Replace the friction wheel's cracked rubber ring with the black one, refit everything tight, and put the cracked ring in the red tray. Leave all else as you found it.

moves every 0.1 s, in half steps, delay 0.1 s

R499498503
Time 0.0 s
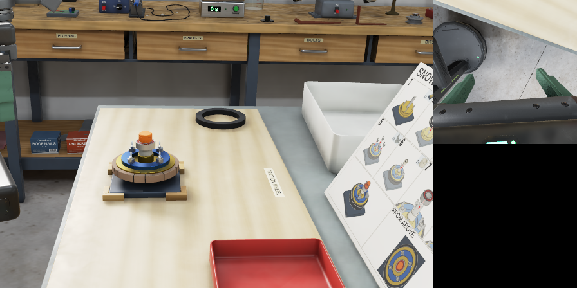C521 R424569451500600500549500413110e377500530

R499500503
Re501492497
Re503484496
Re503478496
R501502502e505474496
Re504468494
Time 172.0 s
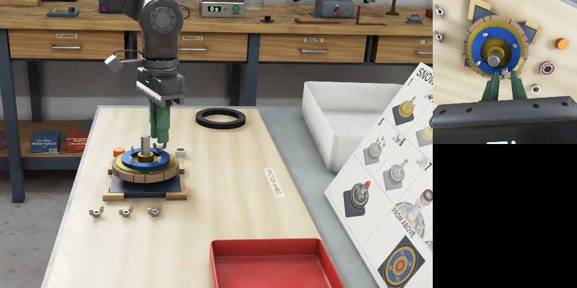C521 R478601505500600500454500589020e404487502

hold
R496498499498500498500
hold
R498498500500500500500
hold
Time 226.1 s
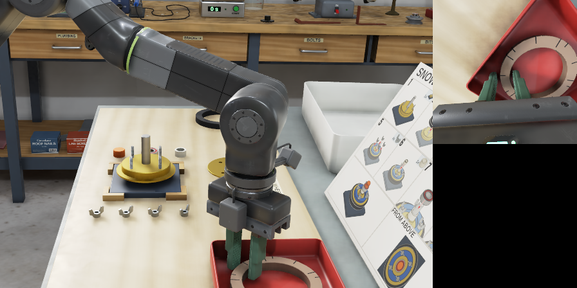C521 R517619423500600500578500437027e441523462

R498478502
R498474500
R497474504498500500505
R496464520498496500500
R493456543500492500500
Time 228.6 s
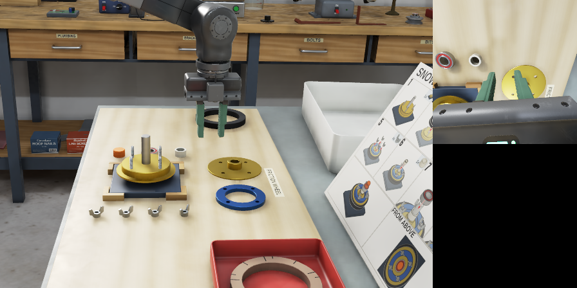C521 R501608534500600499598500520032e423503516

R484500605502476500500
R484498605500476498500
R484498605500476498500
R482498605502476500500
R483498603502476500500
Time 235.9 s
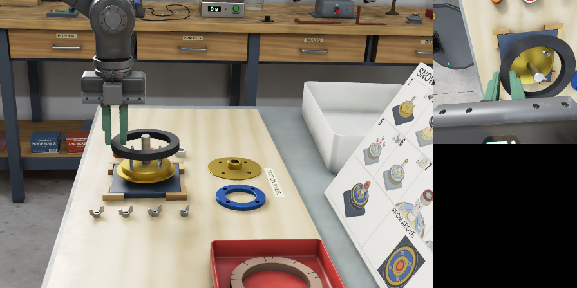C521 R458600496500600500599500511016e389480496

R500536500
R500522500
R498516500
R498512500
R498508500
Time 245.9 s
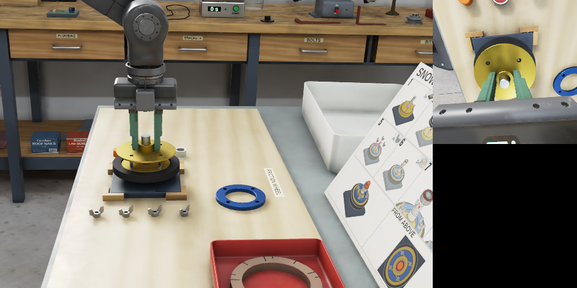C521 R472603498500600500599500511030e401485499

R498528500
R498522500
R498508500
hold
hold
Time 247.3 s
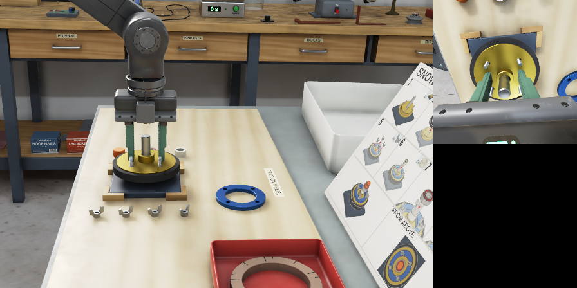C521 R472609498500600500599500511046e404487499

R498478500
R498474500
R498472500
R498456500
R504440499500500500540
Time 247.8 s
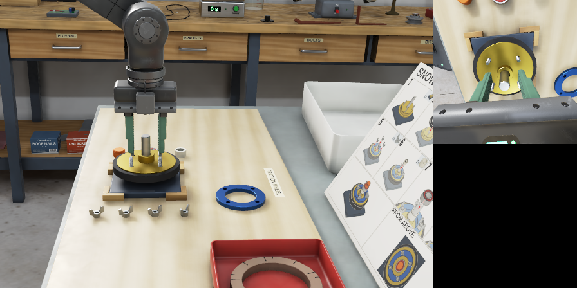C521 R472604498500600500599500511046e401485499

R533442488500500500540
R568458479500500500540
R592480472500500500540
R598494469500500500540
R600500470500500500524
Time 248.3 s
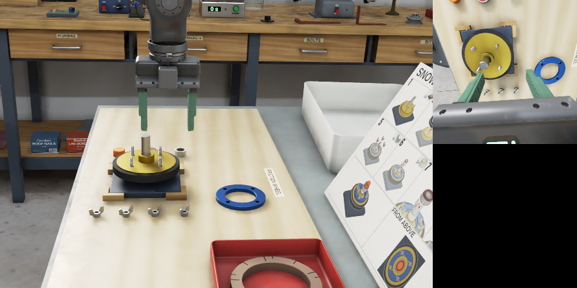C521 R482592495500600500599500511073e405487497

R600502470
R596516471
R587534473
R565562481
R537584487
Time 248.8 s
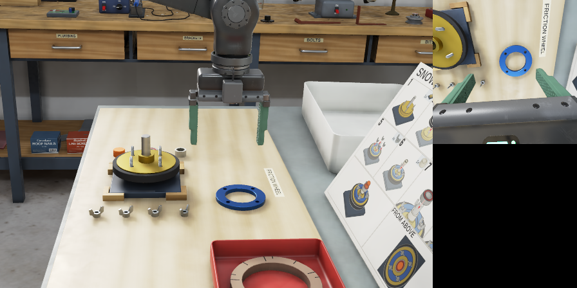C521 R510594487499600500599501511108e427502495

R515582495
R502564500
R498534502
hold
hold
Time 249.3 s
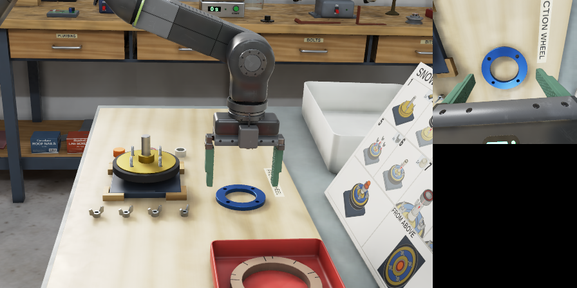C521 R517614484500600500599500510108e436511494

hold
R498512502
R498524502
R498528502
R496524499
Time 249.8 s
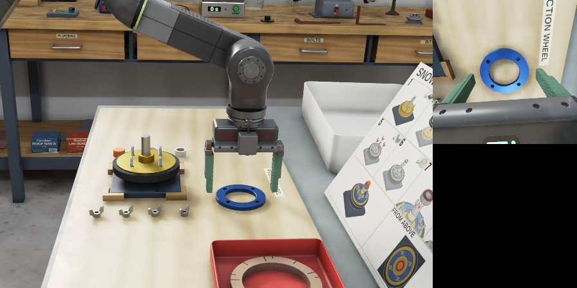C521 R517617485500600500599500510108e437512495

R496516499
R498508500
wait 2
R498498500500500500460
R498498500500500500460
R498498500500500498460
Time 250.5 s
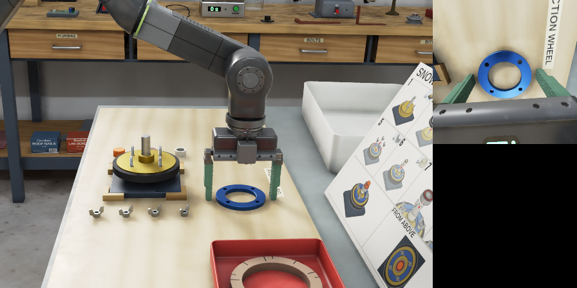C521 R517620484500600500599500510108e438514495

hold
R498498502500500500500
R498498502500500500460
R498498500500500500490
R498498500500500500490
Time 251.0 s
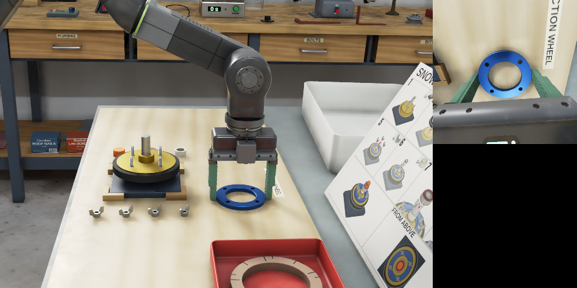C521 R517620485500600500599500510091e438513495

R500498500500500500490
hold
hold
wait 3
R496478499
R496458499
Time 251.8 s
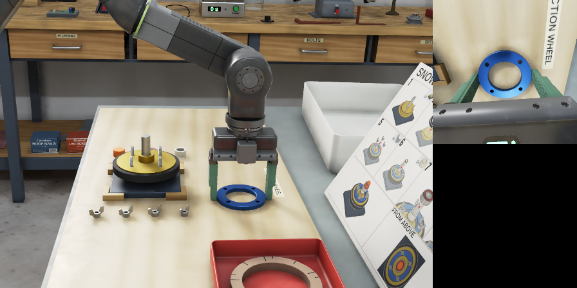C521 R517620485500600500599500510091e438514495

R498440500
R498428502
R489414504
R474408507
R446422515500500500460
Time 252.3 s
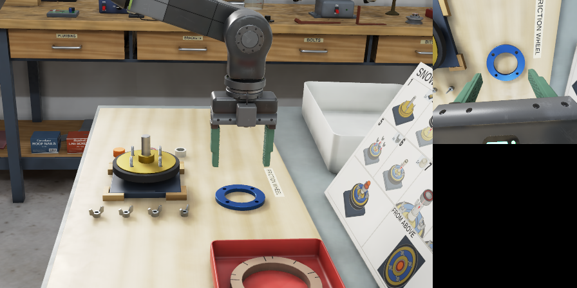C521 R516601485501600500599499510081e432506494

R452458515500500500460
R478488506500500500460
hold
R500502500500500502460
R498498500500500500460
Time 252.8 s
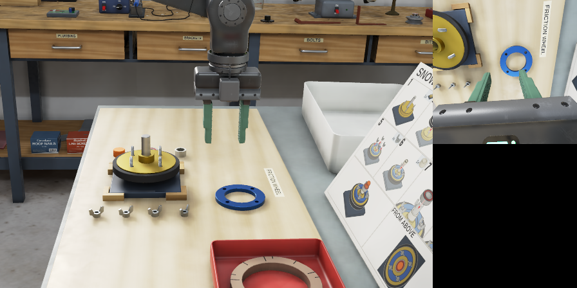C521 R509594487500600500599500510038e423499495

R498498500500500498470
hold
R509500496500500500540
R535504489500500502540
R548524483500500502540
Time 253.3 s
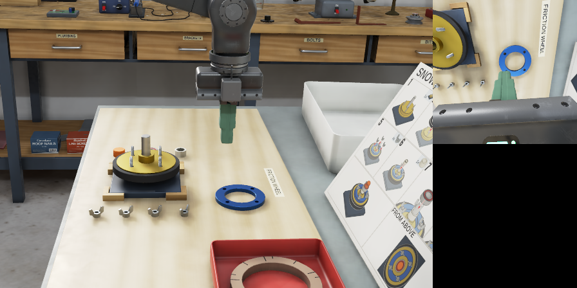C521 R511594486500600500599500511000e424499495

R533564488500500500540
R511588496500500498540
R500582500500500498540
R498558500500500500540
R498528500500500500532
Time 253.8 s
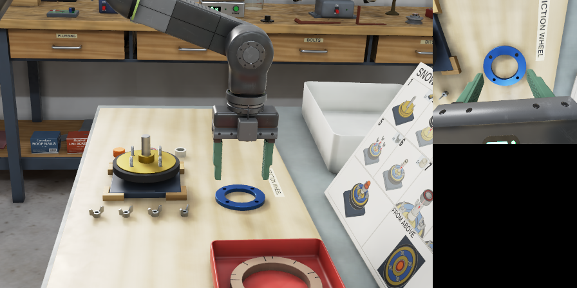C521 R517610484500600500599500510076e435509494

hold
hold
hold
R498510502
R498522502
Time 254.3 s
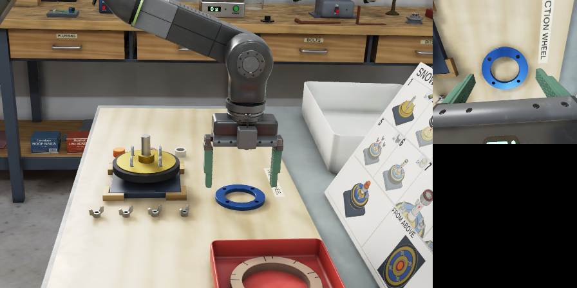C521 R517614484500600500599500510108e436511494

R498528502
R498524502
R498516500
R498506500
hold
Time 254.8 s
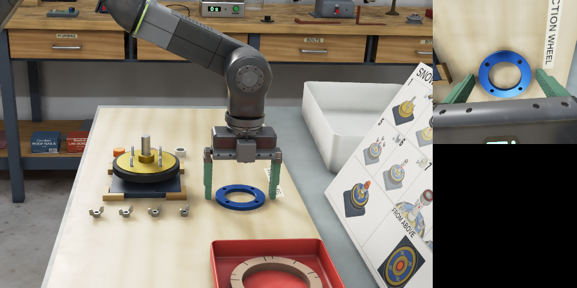C521 R517620485500600500599500510108e438513495

R498500502500500500460
R498500500500500500460
R498498500500500498460
R498496500500500498460
R498498500500500500490
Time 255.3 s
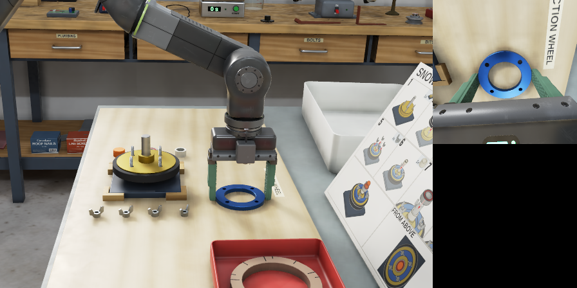C521 R517620485500600500599500510091e438513495

R500498500500500500490
R498498500500500500490
hold
hold
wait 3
R500488502
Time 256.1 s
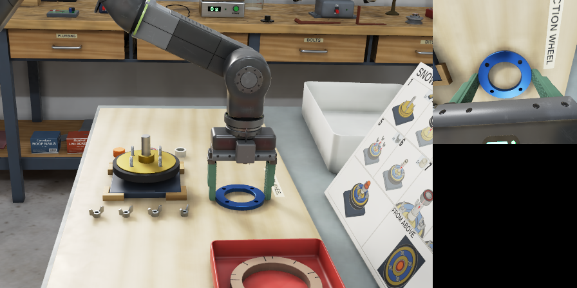C521 R517620484500600500599500510091e438513495

R498478502
R498474500
R498472500
R498454500
R496432501
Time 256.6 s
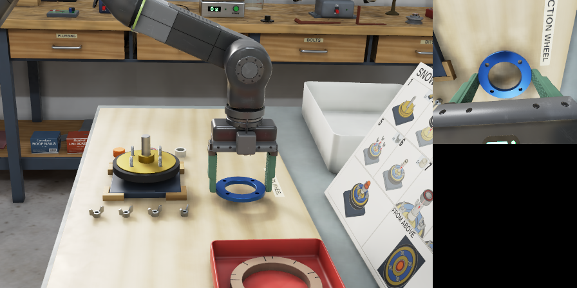C521 R517615485500600500599500510091e436511495

R487412503
R476406507
R448422516
R420448522
R403472527
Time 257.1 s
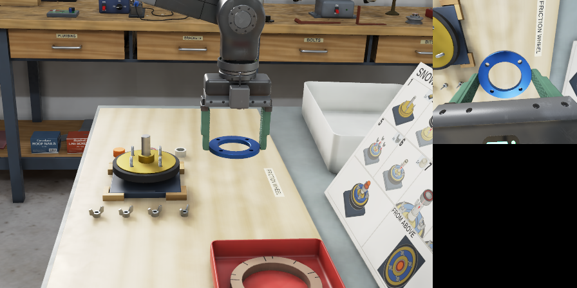C521 R511595486500600500599500510091e425500495

R398488530
R398498530
R398500530
R402510529
R411522524
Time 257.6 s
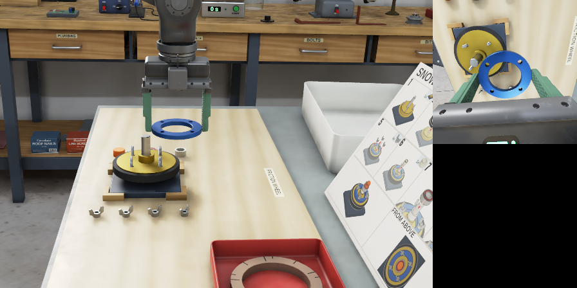C521 R487591493501600500599499510091e404486497

R446540513
R481550504
R498536500
R500512500
hold
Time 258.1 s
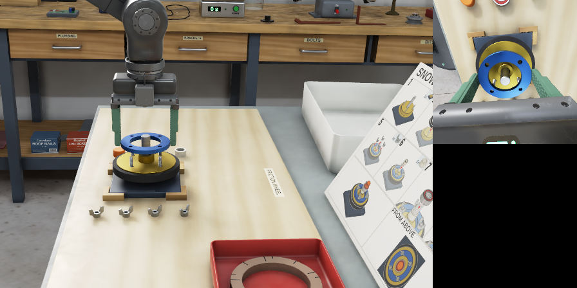C521 R472601498500600500599500510091e400484498

hold
R498502500
R498508500
R498510500
R496508499
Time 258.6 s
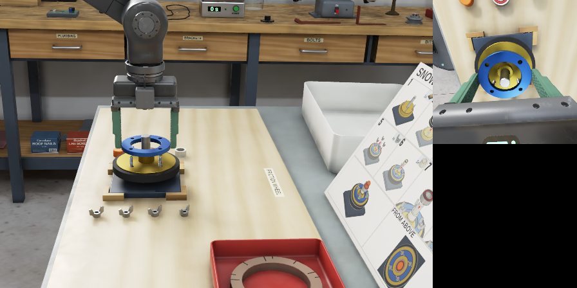C521 R472602498500600500599500510091e401485498

R496508499
R498510500
R498516500
R498522500
R498518500
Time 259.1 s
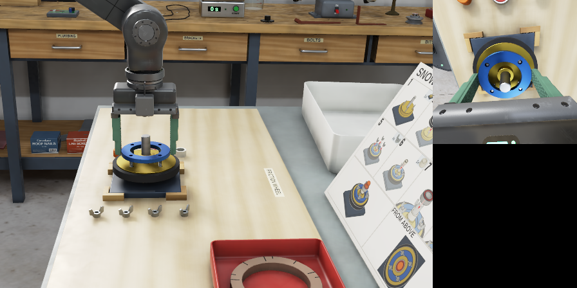C521 R472606498500600500599500510091e402486499

R500508500
hold
hold
R498500500498500500517
hold
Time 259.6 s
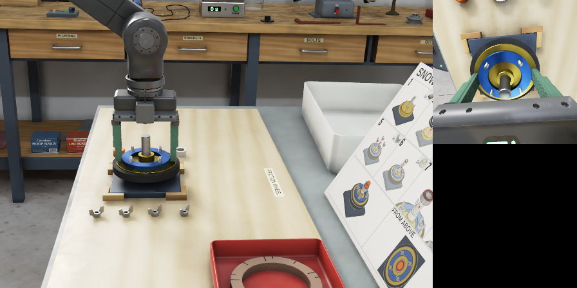C521 R472609498500600500599500510091e404487499

hold
hold
hold
hold
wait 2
R498488500
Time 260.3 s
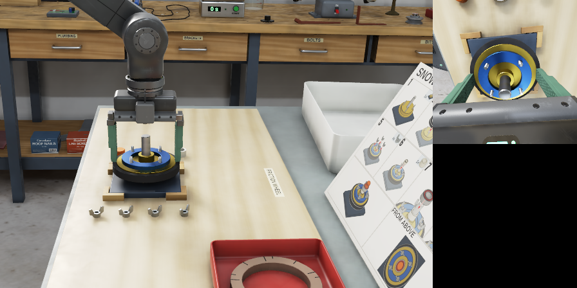C521 R472609498500600499599500510108e404487500

R496478499
R496474499
R498472500
R500454498
R497436493500504500460
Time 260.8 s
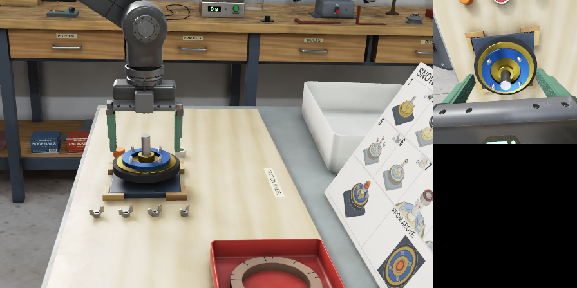C521 R472603498500600499599500510108e401485499

R483440472500516500460
R474458450500528500460
R468480436500534500500
R465494431500536500460
R465500432500538500460
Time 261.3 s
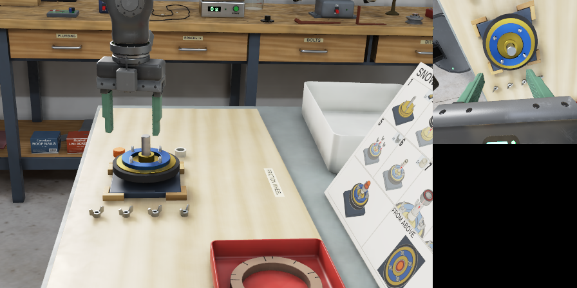C521 R466592486500600500599500489068e391480494

R465500431500538500460
R466506430500538500460
R465520431500536500460
R469550441498532500500
R477576454498526502500
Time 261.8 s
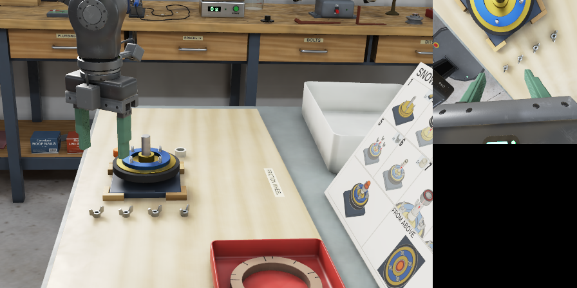C521 R457595468501600501589500455068e387479487

R487580475500514502500
R494568491500504500460
R498538500
hold
R498498502
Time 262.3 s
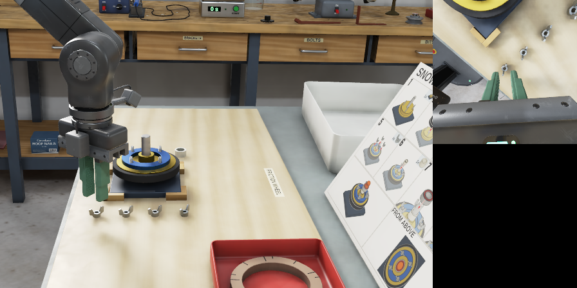C521 R455611463500600500585500447020e398483484

hold
hold
hold
R500516502
R500534502500502500500
R500538500
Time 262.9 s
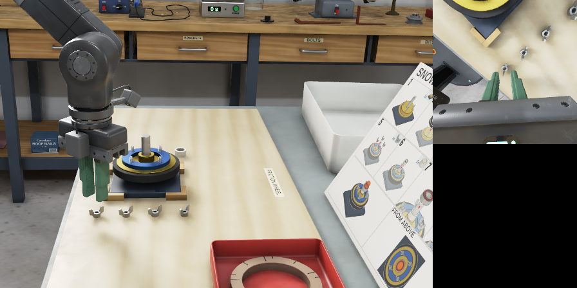C521 R455613463500600500585500447020e399483484

R498534500
R498522502
R498510502
hold
hold
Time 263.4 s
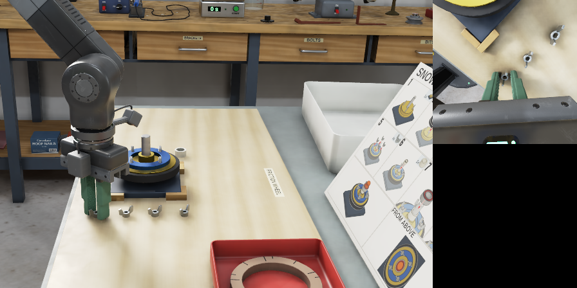C521 R455620463500600500584500446020e405487484

R498498500498500500480
hold
hold
hold
hold
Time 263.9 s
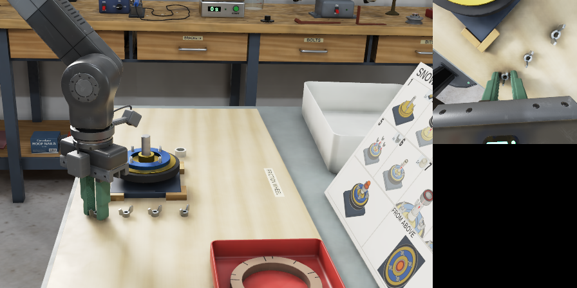C521 R455620463500600499584500447020e405486484

hold
hold
hold
R500488502
R500478502
R498474500
